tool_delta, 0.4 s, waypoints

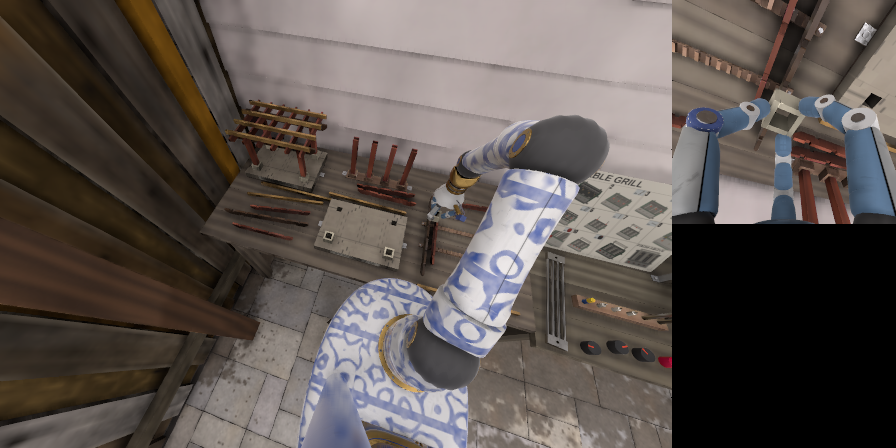R 368 711 444, 0 100 0, -92 0 40, 35, tips 0 -24 146, 22 12 147, -25 13 146. Base. Camera 824, 0 87 49, 100 0 0

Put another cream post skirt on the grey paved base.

R540592510501500504486t500502499i494499498m507498498 B501500501
